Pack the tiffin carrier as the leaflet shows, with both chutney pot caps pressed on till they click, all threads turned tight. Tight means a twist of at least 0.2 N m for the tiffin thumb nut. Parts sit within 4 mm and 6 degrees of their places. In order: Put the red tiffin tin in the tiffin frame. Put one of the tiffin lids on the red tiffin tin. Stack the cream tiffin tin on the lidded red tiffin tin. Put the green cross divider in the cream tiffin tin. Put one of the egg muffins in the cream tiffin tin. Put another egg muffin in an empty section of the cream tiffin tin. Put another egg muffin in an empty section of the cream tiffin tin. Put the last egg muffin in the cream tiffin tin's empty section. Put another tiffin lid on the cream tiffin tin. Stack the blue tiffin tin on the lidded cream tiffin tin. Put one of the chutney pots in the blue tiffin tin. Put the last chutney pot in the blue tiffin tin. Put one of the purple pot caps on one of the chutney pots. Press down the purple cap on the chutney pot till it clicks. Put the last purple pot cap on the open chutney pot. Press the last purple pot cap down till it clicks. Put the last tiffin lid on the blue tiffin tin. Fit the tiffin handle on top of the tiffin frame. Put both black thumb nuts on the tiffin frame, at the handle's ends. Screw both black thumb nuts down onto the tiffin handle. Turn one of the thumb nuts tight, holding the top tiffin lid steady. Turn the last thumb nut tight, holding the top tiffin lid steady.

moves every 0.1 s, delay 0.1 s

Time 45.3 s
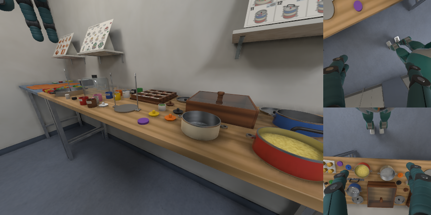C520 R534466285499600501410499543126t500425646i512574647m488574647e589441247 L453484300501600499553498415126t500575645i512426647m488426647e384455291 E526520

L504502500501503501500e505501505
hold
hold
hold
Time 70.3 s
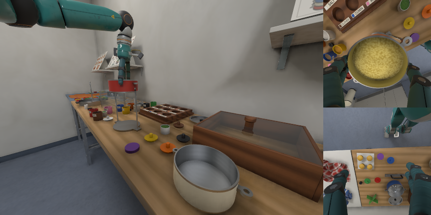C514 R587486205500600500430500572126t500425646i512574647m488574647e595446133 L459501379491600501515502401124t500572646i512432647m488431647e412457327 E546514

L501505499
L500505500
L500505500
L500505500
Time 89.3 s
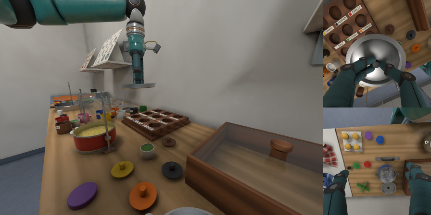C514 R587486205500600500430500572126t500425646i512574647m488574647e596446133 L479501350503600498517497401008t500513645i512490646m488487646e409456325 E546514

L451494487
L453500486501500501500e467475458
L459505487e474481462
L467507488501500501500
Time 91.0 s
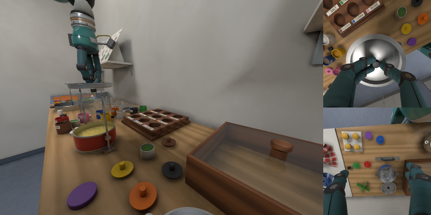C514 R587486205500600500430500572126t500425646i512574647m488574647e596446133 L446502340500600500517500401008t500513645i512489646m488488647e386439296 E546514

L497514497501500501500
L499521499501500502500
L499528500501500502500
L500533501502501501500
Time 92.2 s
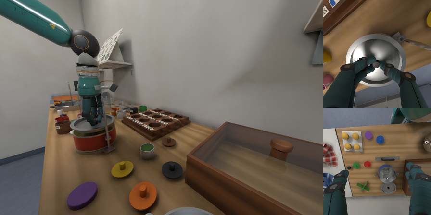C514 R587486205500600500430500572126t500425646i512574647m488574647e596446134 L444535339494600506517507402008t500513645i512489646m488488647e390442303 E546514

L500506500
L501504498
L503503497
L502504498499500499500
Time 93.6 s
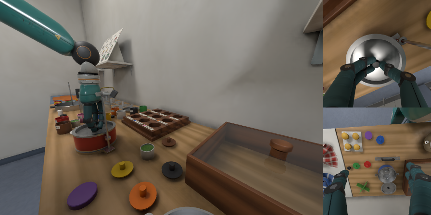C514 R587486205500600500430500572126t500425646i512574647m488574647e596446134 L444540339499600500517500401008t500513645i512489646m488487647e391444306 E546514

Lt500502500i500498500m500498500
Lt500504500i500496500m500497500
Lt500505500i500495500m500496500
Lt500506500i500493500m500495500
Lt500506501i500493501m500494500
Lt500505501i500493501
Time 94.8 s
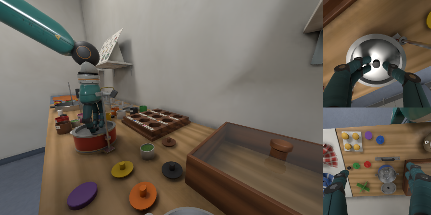C514 R587486205500600500430500572126t500425646i512574647m488574647e596446134 L444540339499600500517500401024t500521645i512479646m488480646e391444305 E546514

L500500499t500495498i500505499m500503499
L500495499t500514505i500486504m500486504
L500488500t500545506i500455504m500460504
L500478500t500563497i500446499m500441497
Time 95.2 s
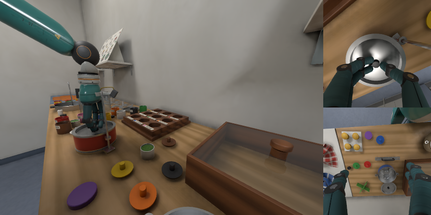C514 R587486205500600500430500572126t500425646i512574647m488574647e596446134 L444539339499600500517500401018t500517645i512482646m488481646e390443305 E546514

L500469500t500551492i500455494m500452494
L501461500t500529491i500468491m500468491e492494486
L501455500t500512495e491495485
L500452500500500499500t500505497i500491496e493495486
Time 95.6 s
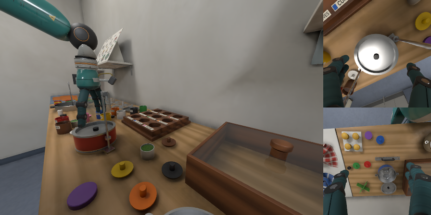C514 R587486205500600500430500572126t500425646i512574647m488574647e596446134 L444527339499600500517500401126t500580642i512425645m488423644e388440300 E546514

L500454500
L500460500t500502499
L500469500499500500500
L501478500
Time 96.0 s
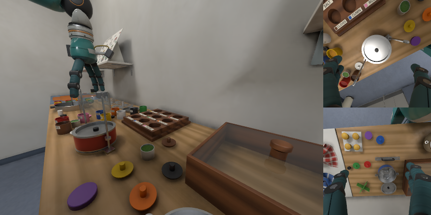C514 R587486205500600500430500572126t500425646i512574647m488574647e596446134 L444507339500600501517501401126t500585640i512416641m488417641e385439295 E546514

L500486500
L500494500
L500498500
hold
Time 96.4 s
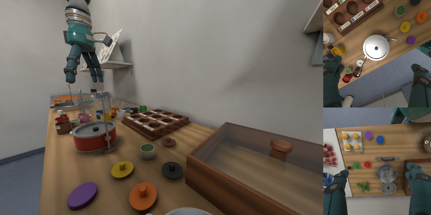C514 R587486205500600500430500572126t500425646i512574647m488574647e596446134 L444500339500600500517500401126t500585640i512416641m488417641e385438294 E546514

hold
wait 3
B495500500
B483500500
B468500501
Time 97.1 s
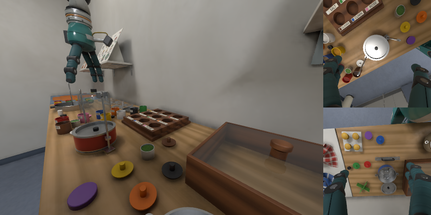C514 R587486205500600500430500572126t500425646i512574647m488574647e595446133 L444500339499600500517500401126t500585640i512416641m488417641e385438294 E546514

L496499496501500499500 B456501501
B453501501
B459501501
B474500500
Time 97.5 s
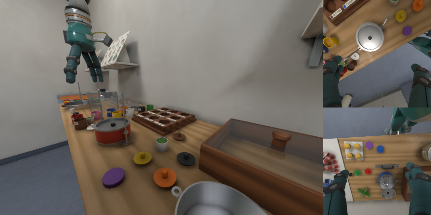C514 R587486205500600500430500572126t500425646i512574647m488574647e596446134 L444500339500600501517501401126t500585640i512416641m488417641e386438294 E546514

B491500500
hold
hold
hold
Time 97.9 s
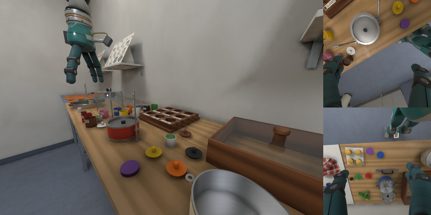C514 R587486205500600500430500572126t500425646i512574647m488574647e595446134 L444500339500600500517500401126t500585640i512416641m488417641e385438294 E546514

hold
hold
hold
hold
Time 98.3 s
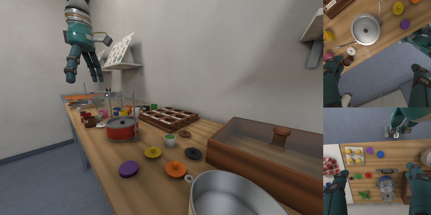C514 R587486205500600500430500572126t500425646i512574647m488574647e596446134 L444500339500600501517501401126t500585640i512416641m488417641e385438294 E546514

hold
hold
L504501496
L511504493500501500500
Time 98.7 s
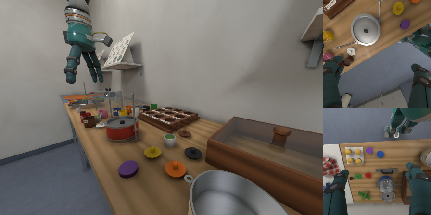C514 R587486205500600500430500572126t500425646i512574647m488574647e596446134 L444500339500600500517500401126t500585640i512416641m488417641e385438294 E546514

L518506488
L525508484500501500500
L532510478500502500500
L537512475500503500500
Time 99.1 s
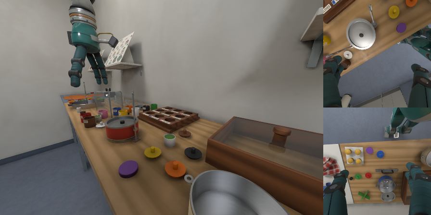C514 R587486205500600500430500572126t500425646i512574647m488574647e596446134 L452503334500600501515501401126t500585640i512416641m488417641e387439298 E546514

L539512473500503500500
L540513473
L540513473500502499500
L541513472500503499500
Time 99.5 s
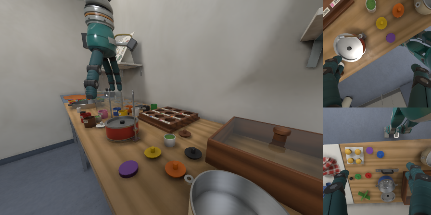C514 R587486205500600500430500572126t500425646i512574647m488574647e596446134 L468508322499600501512501401126t500585640i512416641m488417641e395446312 E546514

L541513472500503500500
L541513473500502500500e552527535
L541513473500502500500
L540513472500503500500
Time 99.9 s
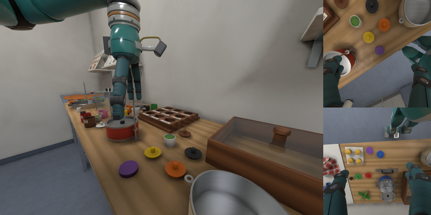C514 R587486205500600500430500572126t500425646i512574647m488574647e596446134 L486514310500600501508501400126t500585640i512416641m488417641e414459329 E546514

L540513472
L540513472500502499500
L540513472500503499500
L540513472500503499500
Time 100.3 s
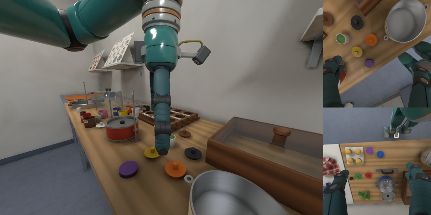C514 R587486205500600500430500572126t500425646i512574647m488574647e595446133 L504520298499600501504501400126t500585640i512416641m488417641e441469336 E546514

L539512473500503499500
L538512474
L532511477500502500500
L526509481e533504491
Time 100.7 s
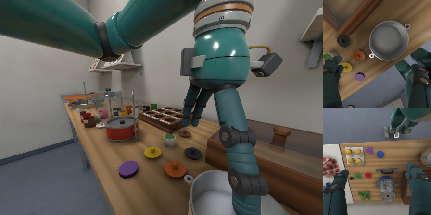C514 R587486205500600500430500572126t500425646i512574647m488574647e595446134 L521525286500600500500500400126t500585640i512416641m488417641e466476335 E546514

L518506487500501499500
L511503492
L505501497
hold
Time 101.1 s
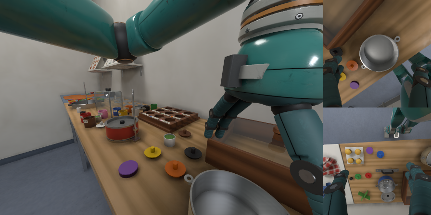C514 R587486205500600500430500572126t500425646i512574647m488574647e595446134 L529527279500600501499501400126t500585640i512416641m488417641e477477331 E546514

hold
hold
L500500500
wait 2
L500505499500501500500
L499510499
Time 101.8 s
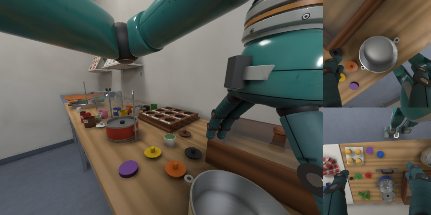C514 R587486205500600500430500572126t500425646i512574647m488574647e596446134 L530528279500600500499500400126t500585640i512416641m488417641e477478331 E546514

L499516498
L500520498499501500500
L499524498
L499524499
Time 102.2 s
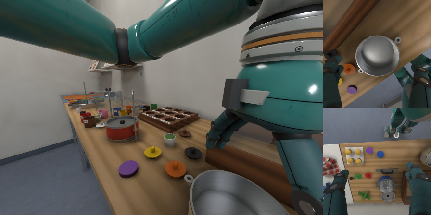C514 R587486205500600500430500572126t500425646i512574647m488574647e596446134 L530534278500600500497500400126t500585640i512416641m488417641e477482331 E546514

L500520499
L500515499
L500511500
L500508500
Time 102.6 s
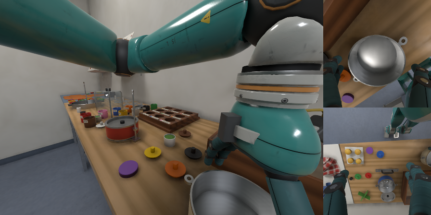C514 R587486205500600500430500572126t500425646i512574647m488574647e596446134 L529543278500600499497499400126t500585640i512416641m488417641e476487330 E546514

L500504500
hold
hold
Lt500493504i500506503m500504503
hold
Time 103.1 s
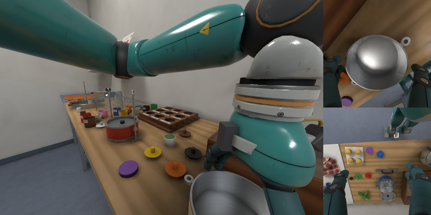C514 R587486205500600500430500572126t500425646i512574647m488574647e595446134 L529545278500600499497499400126t500585640i512416641m488417641e476488330 E546514

Li500505503m500505503
Lt500496502i500503502m500506503
Li500503502m500506503
Lt500498501i500504502
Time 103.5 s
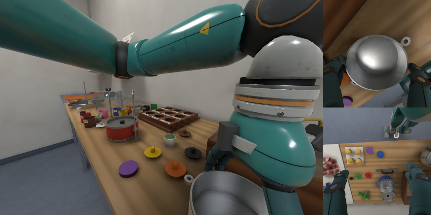C514 R587486205500600500430500572126t500425646i512574647m488574647e596446134 L529545278500600499497499400126t500578644i512422644m488422644e476488330 E546514

Lt500498501i500504502m500504501
Lt500497501i500504501m500504500
Lt500496501i500503501m500501501
Lt500496500i500506500
Lt500500501i500506500
Lt500496501i500503501m500504501
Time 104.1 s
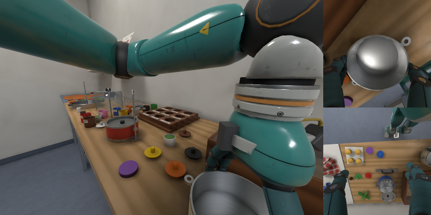C514 R587486205500600500430500572126t500425646i512574647m488574647e596446134 L529545278500600499497499400126t500573645i512429646m488426647e476488330 E546514

Lt500484504i500509503m500512503
Lt500474505i500516505m500519504
L500497500t500472505i500521505m500521505
L500492500i500523505m500522505
L498486502
L496479504t500473504
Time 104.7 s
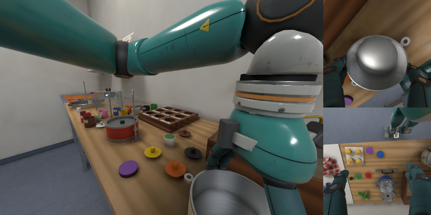C514 R587486205500600500430500572126t500425646i512574647m488574647e596446134 L529544278500600499497499400123t500570646i512430647m488429647e476487330 E546514

L490473510500499500500
L483468519500498500500
L477465525500497500500
L473465529501497501500
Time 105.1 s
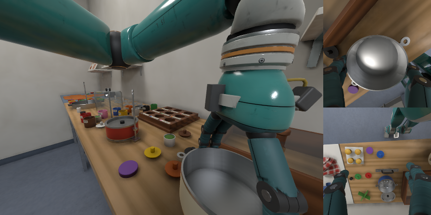C514 R587486205500600500430500572126t500425646i512574647m488574647e595446134 L525532283501600500498500400123t500570646i512430647m488429647e470480333 E546514

L471465530501497501500
L471466531500498500500
L470467532500498500500
L470468532500497500500
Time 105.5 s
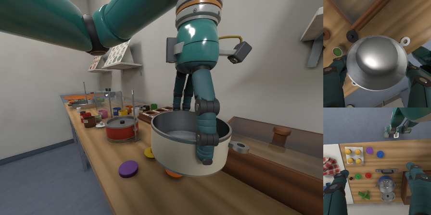C514 R587486205500600500430500572126t500425646i512574647m488574647e595446133 L513517296501600501502501400123t500570646i512430647m488429647e451470337 E546514

L470469532
L469470533500498500500
L469471535500497500500e455481487
L469473536500497500500e459481484
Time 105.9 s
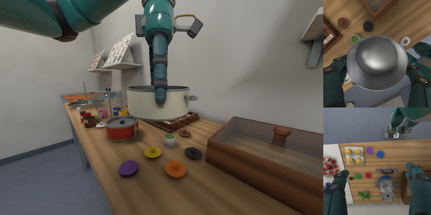C514 R587486205500600500430500572126t500425646i512574647m488574647e595446133 L499504310502600501506501400123t500570646i512430647m488429647e430461334 E546514

L468476537500497500500e462483482
L468479538
L467485540500498501500
L467490542500497501500
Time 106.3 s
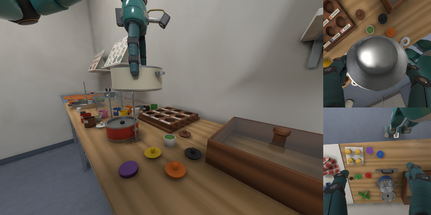C514 R587486205500600500430500572126t500425646i512574647m488574647e595446133 L486493327502600501510500400123t500570646i512430647m488429647e412454326 E546514

L467494542500497501500
L468499542500497501500
L471504539500497501500
L475506533500498501500
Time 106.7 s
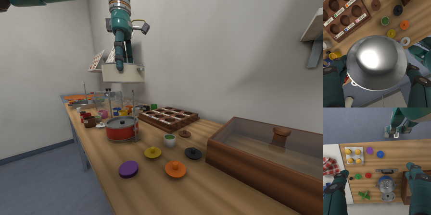C514 R587486205500600500430500572126t500425646i512574647m488574647e595446133 L471491345501600500514500401123t500570646i512430647m488429647e403451320 E546514

L481506525500498501500
L488504517
L494502509
L498501504
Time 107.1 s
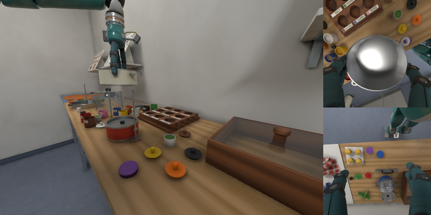C514 R587486205500600500430500572126t500425646i512574647m488574647e595446133 L463493357500600499517499401123t500570646i512430647m488429647e401451319 E546514

hold
Lt500474505i500523505m500523505
L500499499
hold
hold
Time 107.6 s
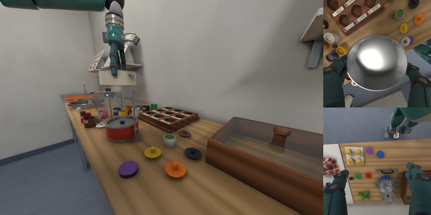C514 R587486205500600500430500572126t500425646i512574647m488574647e595446133 L462494358500600500517500401123t500570646i512430647m488429647e401451319 E546514

hold
L500501496501500500500
L501503493501501499500
L500507493501501499500
L500512496
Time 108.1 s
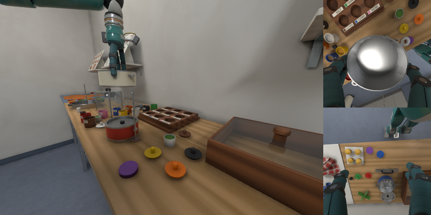C514 R587486205500600500430500572126t500425646i512574647m488574647e595446133 L462494356501600501516501401123t500570646i512430647m488429647e400450317 E546514

L500517498
L500519500
L500516500
L500512500
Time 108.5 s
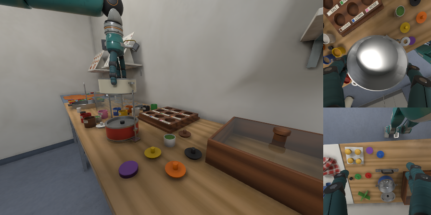C514 R587486205500600500430500572126t500425646i512574647m488574647e595446133 L462501355501600501516501401123t500570646i512430647m488430647e398450316 E546514

L499508500
L499506500
L500506500
L500506500
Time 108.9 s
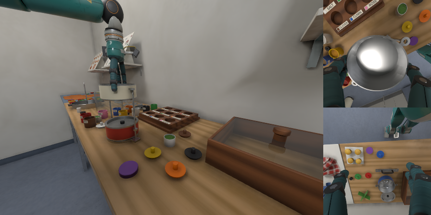C514 R587486205500600500430500572126t500425646i512574647m488574647e595446133 L462506355501600501516501401123t500570646i512430647m488429647e398450316 E546514

L500506500500500500500
L500506500
L500503499
L500500499
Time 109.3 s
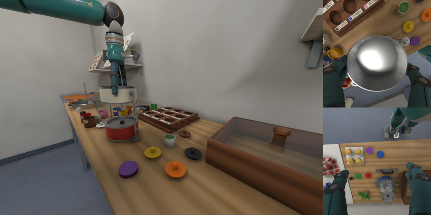C514 R587486205500600500430500572126t500425646i512574647m488574647e595446133 L462508356501600501516501401123t500570646i512431647m488430647e398450316 E546514

hold
hold
L500505500
L500511500
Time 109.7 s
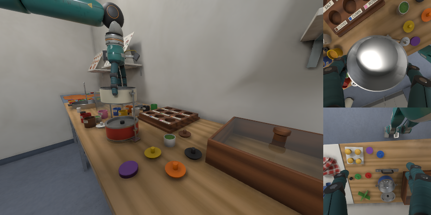C514 R587486205500600500430500572126t500425646i512574647m488574647e595446133 L462509355501600501516501401123t500570646i512430647m488430647e398450316 E546514

L500518500
L499525500
L499532500
L499531500
